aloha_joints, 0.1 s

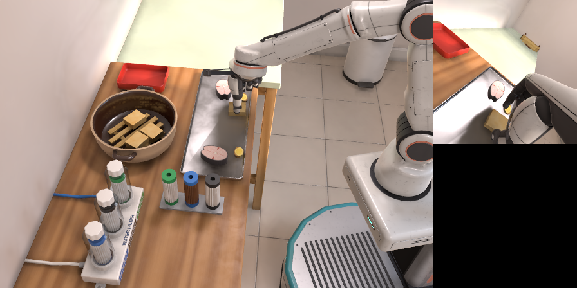R joints 27 10 114 -63 64 85, 468 -343 55, 0 -1 -100, -20 -98 1, 34, tips 21 27 177, 22 105 178, 9 62 106, -14 57 94, -30 55 84. Torso joints 443. Base. Camera 748 704 1048, -14 -65 -74, -98 19 1
[0.464, 0.175, 1.994, -1.103, 1.115, 1.486, 0.25, 0.021, 0.027, 0.177, 0.022, 0.105, 0.178, 0.009, 0.062, 0.106, -0.014, 0.057, 0.094, -0.030, 0.055, 0.084, 0.443, 0.000, 0.000, 0.000]

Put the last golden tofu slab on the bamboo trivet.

[0.462, 0.178, 1.997, -1.104, 1.112, 1.493, 0.25, 0.021, 0.027, 0.177, 0.022, 0.105, 0.178, 0.009, 0.062, 0.106, -0.014, 0.057, 0.094, -0.030, 0.056, 0.084, 0.443, 0.000, 0.000, 0.000]
